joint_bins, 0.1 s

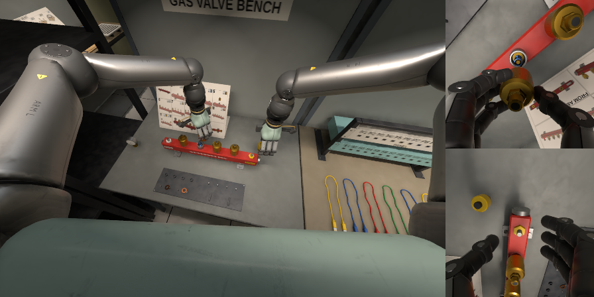R joints 107 29 -127 103 -59 9 -19, 517 -166 178, -1 1 -100, -100 -2 1, 56, tips 0 -37 145, 23 36 147, 0 36 147, -23 36 147. L joints 96 21 -112 83 -70 7 7, 583 123 171, 1 0 -100, 82 57 0, 37, tips 0 25 144, 23 -18 145, 0 -30 147, -23 -17 145. Torso joints 894. Base. Head 2 57. Camera 127 3 747, 54 2 -84, 4 -100 0

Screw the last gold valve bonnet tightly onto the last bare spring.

128 128 128 128 128 128 128 113 128 128 128 128 128 128 128 128 128 128 128 128 128 132 128 133 128 126 129 45 128 128 128 128 128 128 128 128 128 128 128 128 128 128 128 128 128 128
